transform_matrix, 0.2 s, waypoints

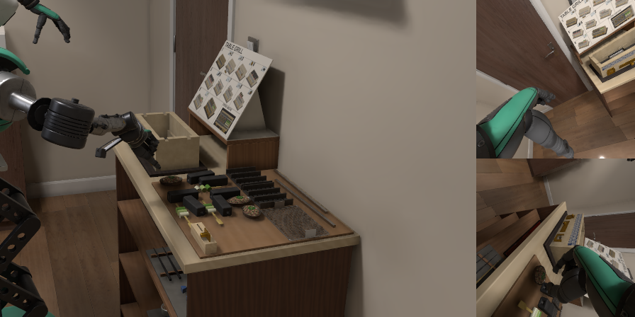R 482 -178 912, 63 -13 -77, 17 99 -3, 12, tips 15 28 124, 15 66 125, 7 43 74, -10 40 66, -22 39 59. L 364 497 1189, 0 0 -100, -100 0 0, 96, tips 15 12 123, 21 -106 124, 4 -106 125, -13 -107 122, -28 -104 102. Base. Camera -166 -1660 1525, 51 79 -34, 85 -52 5
right matrix: -0.760 0.169 0.628 0.482 0.109 0.985 -0.133 -0.178 -0.641 -0.032 -0.767 0.912; gripper: 0.012; thumb: 0.015 0.028 0.124; index: 0.015 0.066 0.125; middle: 0.007 0.043 0.074; ring: -0.010 0.040 0.066; little: -0.022 0.039 0.059
left matrix: -0.001 -1.000 -0.004 0.364 -1.000 0.001 -0.004 0.497 0.004 0.004 -1.000 1.189; gripper: 0.096; thumb: 0.015 0.012 0.123; index: 0.021 -0.106 0.124; middle: 0.004 -0.106 0.125; ring: -0.013 -0.107 0.122; little: -0.028 -0.104 0.102
base: 0.000 0.000 0.000

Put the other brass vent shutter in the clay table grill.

right matrix: -0.740 0.169 0.651 0.473 0.132 0.986 -0.107 -0.245 -0.660 0.007 -0.751 0.910; gripper: 0.013; thumb: 0.015 0.027 0.124; middle: 0.007 0.044 0.073; ring: -0.010 0.041 0.064; little: -0.021 0.039 0.059
left matrix: 0.001 -1.000 0.000 0.364 -1.000 -0.001 0.000 0.497 0.000 0.000 -1.000 1.189
